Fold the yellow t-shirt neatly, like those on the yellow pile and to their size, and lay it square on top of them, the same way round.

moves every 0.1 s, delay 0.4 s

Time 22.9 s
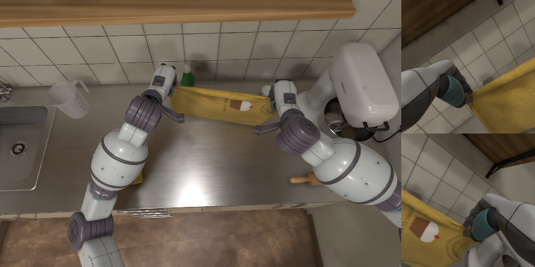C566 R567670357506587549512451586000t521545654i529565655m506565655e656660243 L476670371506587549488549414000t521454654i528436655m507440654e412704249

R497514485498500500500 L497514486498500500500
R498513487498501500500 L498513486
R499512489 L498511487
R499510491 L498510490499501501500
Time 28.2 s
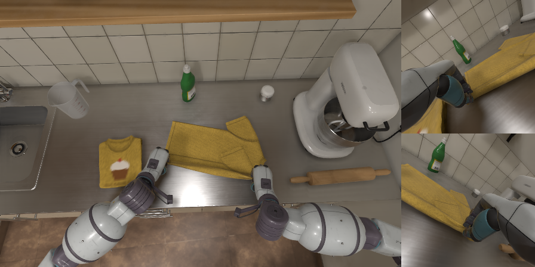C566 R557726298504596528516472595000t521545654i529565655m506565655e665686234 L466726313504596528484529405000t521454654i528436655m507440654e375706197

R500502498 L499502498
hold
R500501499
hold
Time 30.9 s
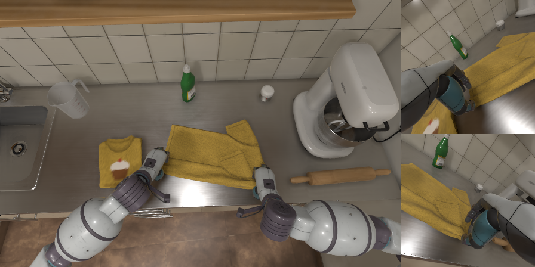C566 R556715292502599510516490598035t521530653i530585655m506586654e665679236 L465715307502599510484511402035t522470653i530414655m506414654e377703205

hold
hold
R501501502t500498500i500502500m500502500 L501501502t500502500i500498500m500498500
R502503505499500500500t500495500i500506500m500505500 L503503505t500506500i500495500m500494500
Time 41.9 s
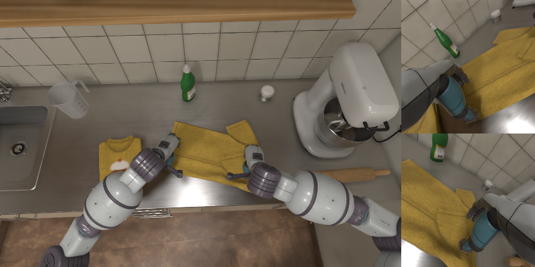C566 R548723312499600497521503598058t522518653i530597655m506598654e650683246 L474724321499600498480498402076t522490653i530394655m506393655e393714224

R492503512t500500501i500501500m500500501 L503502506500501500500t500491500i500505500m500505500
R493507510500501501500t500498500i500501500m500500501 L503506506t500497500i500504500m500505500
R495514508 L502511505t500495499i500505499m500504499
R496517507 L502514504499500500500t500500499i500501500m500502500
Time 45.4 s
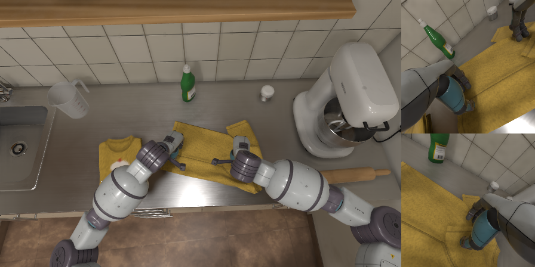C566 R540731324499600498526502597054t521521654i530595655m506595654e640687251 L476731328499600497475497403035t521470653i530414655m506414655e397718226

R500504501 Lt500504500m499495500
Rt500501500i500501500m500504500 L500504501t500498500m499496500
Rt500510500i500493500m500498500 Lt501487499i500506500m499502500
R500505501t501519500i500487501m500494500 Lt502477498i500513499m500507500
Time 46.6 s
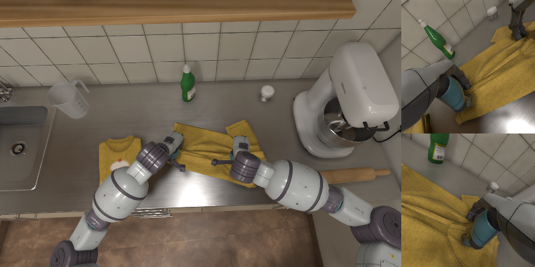C566 R540731324499600499526501597046t522530652i530596654m506598654e640687251 L476732328500600498475498403017t523454649i530419653m506413653e397718226

Rm500498500 Lm500500501
Ri500499500
Rt500495501i500502501m500502501 Lt500506501i500497501m500498501
Rt500485501i500511501m499512501 L499504501499500500500t499514502i500489501m500491501
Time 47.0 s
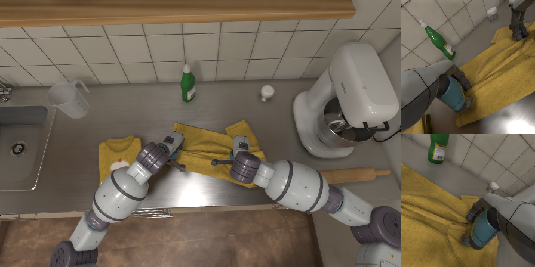C566 R540731324499600499526501597045t522528653i530593654m506594654e640687251 L476731328500600498475498403023t522460652i530419654m506415654e397718226

Rt500474501i500521501m500521501 Lt499523502i500481501m500484501
Rt500475500i500522500m500521500 Lt500522500i500481500m500484500
Rt500480498i500517498m500517499 Lt500518499i500485500m500486500
Rt500487498i500510498m500513499 Lt500512499i500490500m500490500
Rt500491499i500507499m500510500 Lt500509499i500492499m500493500
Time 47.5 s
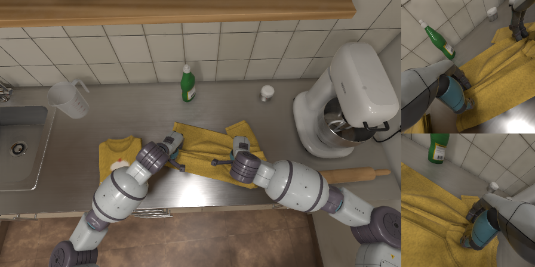C566 R540731324499600499526501597068t521515654i530603656m506603655e640687251 L476731327500600498475498403044t521472654i530409655m506408654e397718226

Rm500507500
R500504501t500499500i500501500 L500503501t501502500m500497501
R500503501t500507501i500495501m500498501 Lt501493501i500503501m500500501
Rt500516502i500489502m500494501 Lt501484501i500510501m500503501
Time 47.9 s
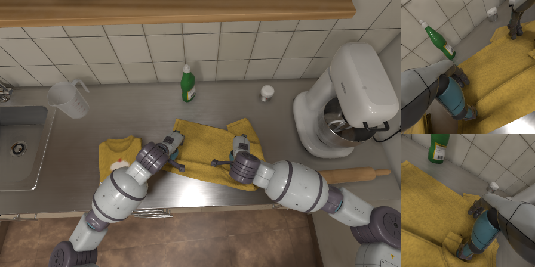C566 R540731324500600499526501597106t521494652i530621654m506619653e640687251 L476731327500600498475498403076t521491653i530395654m506395654e396718225

R500502501t500523502i500484502m500491501 L500502501t501476499i500515500m500506500
Rt501521501i500487501m500491501 L500502501t501479498i500514499m500507500
Rt501511500 L500502501t500488498i500509499m500508499
R500503500t500503499i500496499m500496500 Li500505500m500507500
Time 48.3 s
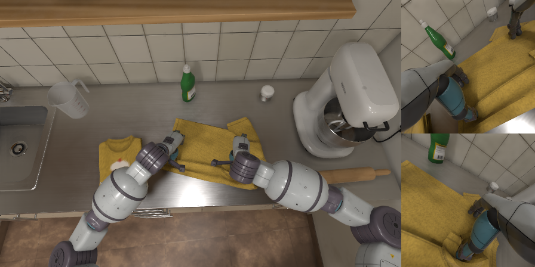C566 R540731324500600499526501597099t521499653i530618655m506620654e640687251 L476731328500600498475498403070t522486653i530396655m506395654e396718226

R500502500t500498499m500496500 Lt499501500m500505500
Ri500498499m500495500 Lt499503501m500504501
Rt500499500i500497500m500495500 Lt499503501
Rm500496500 L499501500t499503501
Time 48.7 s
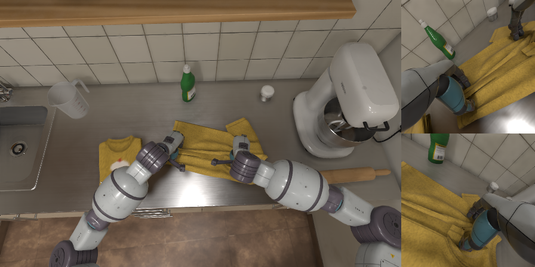C566 R540731324499600499526501597072t522516654i530606656m506611655e640686251 L476731328500600498475498403039t523467651i530410654m506405653e397718226

Rm500497500 Lm500501500
Lm500501500
Rm500498500
Rt500499500 Lt500502500
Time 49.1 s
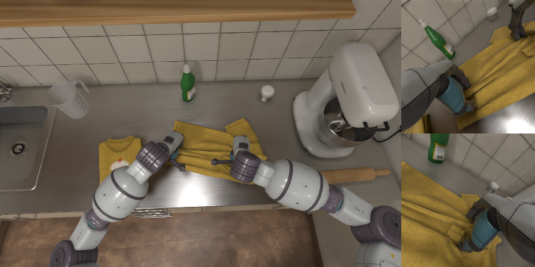C566 R540731324499600499526502597069t522515654i529603655m506605654e640686251 L476731328500600498475498403039t522469652i530411654m506409654e397718226

Li500499500
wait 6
R500499500 L500498500
R500495500 L500494500
R500488500 L500487501
R500482500 L500482500
R500482501t499496499i500504499m500504500 L500483500500502500500t500506501i500496501m500497501
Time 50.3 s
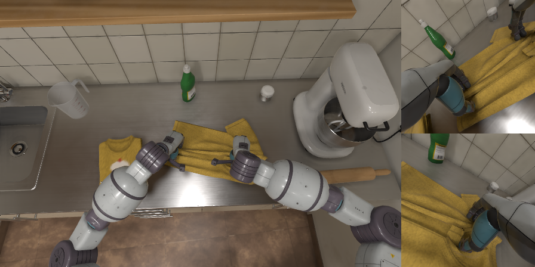C566 R540731324499600498526502597068t522514654i529603655m506603654e640686251 L476731328500600497475497403042t521472653i530411654m506409654e397718226

R500485503t499492499i500507499m500507500 L500486500500503500500t500509501i500492501m500493501
R501488507t500490500i500510500m500510500 L501488500500504500500t500512500i500490500m500490500
R502489510t500489500i500511500m500511500 L502488500501504500500t500510500i500491500m500491500
R503489513t500492500 L502489500501504500500
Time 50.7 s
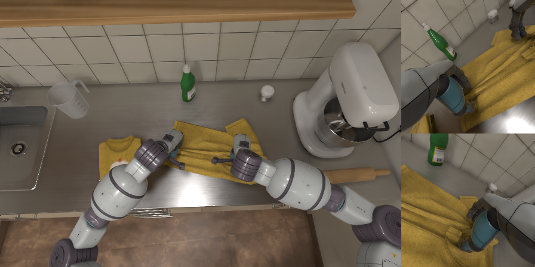C566 R540725324499600498526502597068t522514654i529603655m506603654e640683252 L476725328500600497475497403042t521472653i530410654m506409654e397716228

R503489515501500500500 L502490499500504500500
R504491519 L502491499500503500500
R505493522 L503492500501503500500
R505493525 L504493500501504499500
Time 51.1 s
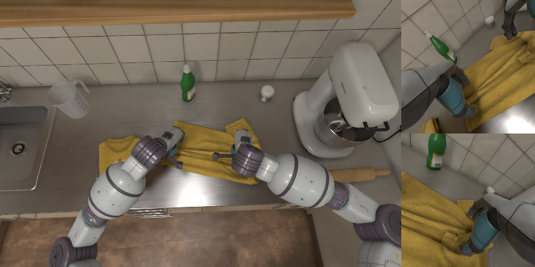C566 R540720328499600498526502597093t521502653i530615655m506615654e639680253 L477720328499600498469498405066t521485653i530399655m506399655e397714230

R505494527501500500500 L504494499500504499500
R506495528 L503495499500504500500
R506497528 L503497499500503500500
R505499522501500500500 L503499499500502500500
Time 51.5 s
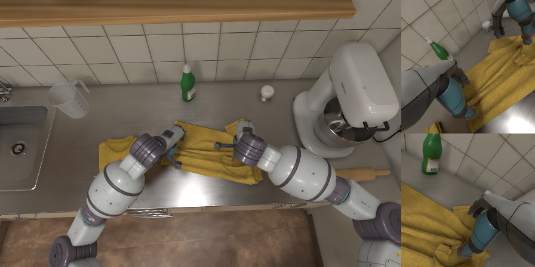C566 R542716336499600498526502597097t521499653i530617654m506617654e636677254 L478716327499600499464499407069t521486653i530398655m506398655e398713231

R503500514 L503500499500502500500
R502500506
hold
hold
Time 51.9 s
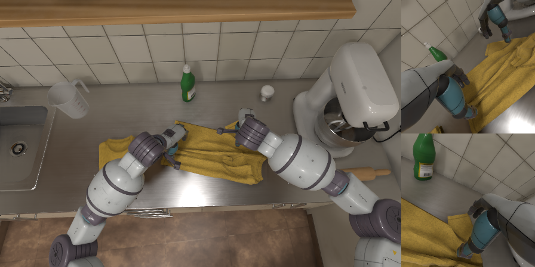C566 R545714348500600498525502597098t521499653i530617654m506617654e632675256 L479714327500600499459499409069t521486653i530398655m506398655e398712232

R500500501t500502500i500497500m500498500 L503500499t500497500i500501500m500502500
R500501502t500506500i500494500m500495500 L508500497500501500500t500493500i500505500m500506500
R501501504t500509500i500491500m500491500 L516500495500503500500t500490500i500508500m500509500
R502501506t500511500i500490500m500490500 L524501492500505500500t500489500i500510500m500510500
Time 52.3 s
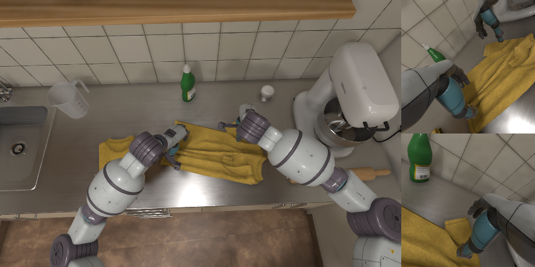C566 R545714351500600499525501597098t521499653i530617654m506617654e632675256 L480714327499600499458499409069t521486653i530398655m506398655e398712232

R502501508t500511500i500489500m500489500 L529501489500506500500t500490500i500511500m500511500
R503502509t500511500i500489500m500489500 L532500488500506500500t500490500i500511500m500511500
R502503508t500510500i500489500m500489500 L532501489500506500500t500491500i500511500m500511500
R502504507t500510500i500489500m500489500 L530502489500506499500t500490500i500511500m500511500
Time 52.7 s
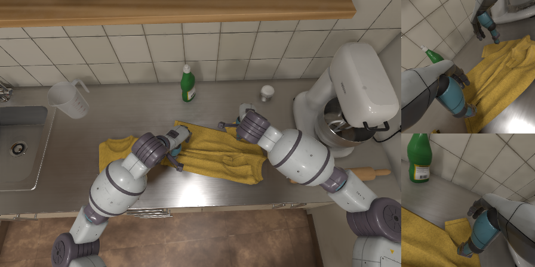C566 R545714352500600499525501597083t521506653i530609654m506610654e631675256 L485714325500600500455499411054t521479653i530404655m506405655e401714234

R502504507t500509500i500490500m500489500 L528502489500507499500t500489500i500511500
R502504507t500509500i500496500m500495500 L527503490500507500500t500491500i500507500m500506500
R502506507t500502500i500497500m500496500 L526504490500507500500t500496500i500505500m500505500
R502507507t500503500 L524504491500506500500t500499499i500503499m500502499
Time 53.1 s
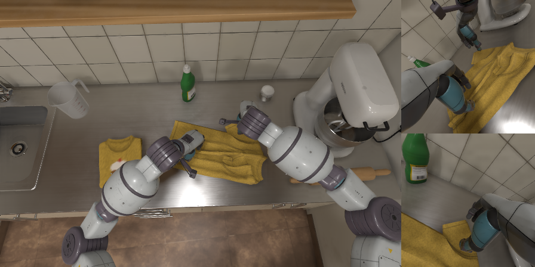C566 R546715356500600499526501597056t521519653i529595654m506596654e630675257 L499714320499600500447499415028t521467654i530418655m506419655e407717239

R502507507i500498500 L523504492500506499500t500493498i500506498m500503499
R502507506t501508498i500494499m500497499 L521505492500506499500t500499500i500501500m500501500
R502510505t501500500i500501500m499500500 L519508492500506500500
R501513505t500499500i500501500e498509500 L517511492500505500500i500498501
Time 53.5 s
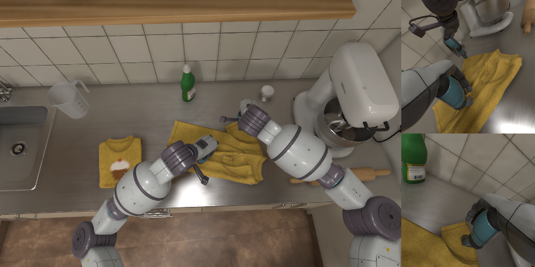C566 R547717359500600499525501597040t521527653i529588654m506588654e629676257 L511716316499600500439500421010t522457654i530427655m506427655e413719242

R501516505e497511500 L515517494499503500500i500499500e504507499
R501516504m500501500e498510500 L512520495499502500500
R500512502 L507515497
R500508501 L504510498500501499500
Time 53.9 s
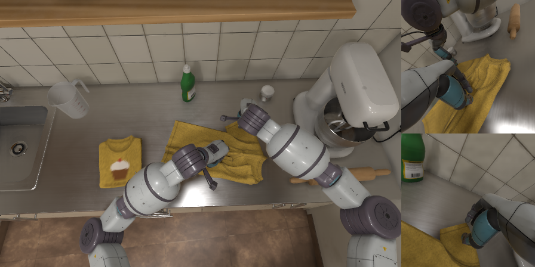C566 R548721361500600499525501597034t522531653i529585654m506586654e628678258 L520719313499600500432500427007t521456653i530429655m506428655e417722244

R500502501
hold
hold
hold
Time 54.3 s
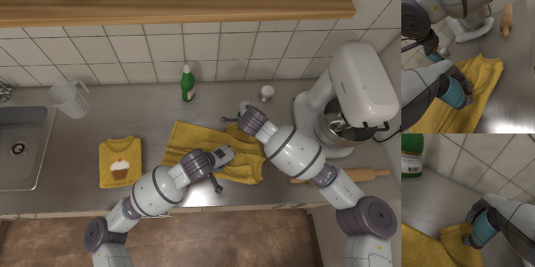C566 R548728363500600499525501597037t522529653i529586654m505587654e627681257 L524726311499600499430499429008t521456653i530428655m506428655e418724243

L499501499t500503500i500497500m500497500
R500501499 L499501498500499500500t500507500i500493500m500493500
L498501496500497500500t500509500i500490500m500490500
R500502498 L497502494500496500500t500511500i500489500m500489500
R501502498 L497503493500496500500t500511500i500489500m500489500
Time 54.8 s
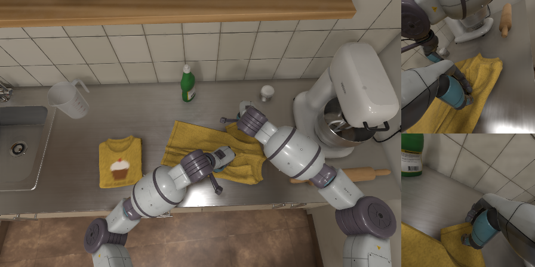C566 R548728363500600499525501597037t522529653i529586654m505587654e627682257 L524726311500600500429500429009t521457653i530428655m506428655e418725243

R501503498 L497503494500496500500t500511500i500489500m500489500
R501503499 L497502494500496501500t500511500i500489500m500489500
R500503499 L497502493500496501500t500511500i500489500m500489500
R500502498 L497503494500496500500t500512500i500490500m500489500
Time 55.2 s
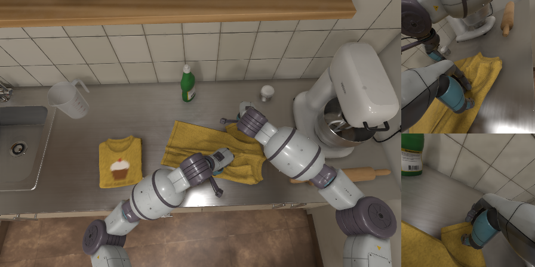C566 R548729362500600499525501597037t522529653i529586654m505587654e628682257 L523727308500600500433500425034t521469653i530415655m506415655e417725241

R501502498 L497503494500496500500i500493500
R501502499 L497502493500496500500i500496500
R501503499 L497502494500496500500
L497502496
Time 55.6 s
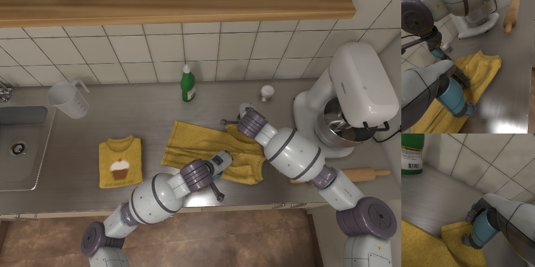C566 R548730362500600499525501597037t522529653i529586654m505587654e628683257 L522728306500600500438500421062t521483653i530401655m506400655e415726239

R500501499 L498501497500499500500
hold
hold
hold
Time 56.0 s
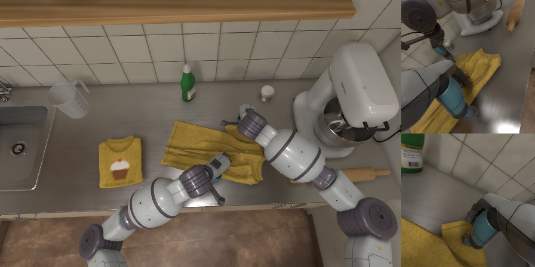C566 R549731361500600499525501597037t522529653i529586654m505587654e629683257 L521729303500600500442500418070t521487653i530397655m506397655e414727238

R500501500
R500503500
R500504500
R500504500
Ri500501500
R500504500t500504500i500499500m500499500
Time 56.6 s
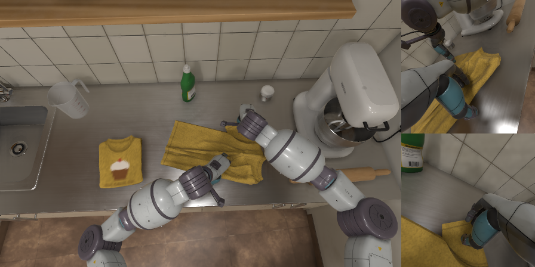C566 R549731361500600499525501597037t522529653i529586654m505587654e629683257 L520729303500600500443500418070t521487653i530397655m506397655e413727237

Rt500507499i500497500m500498500
Rt500507499i500496500
Rm500498500
Rt500501500
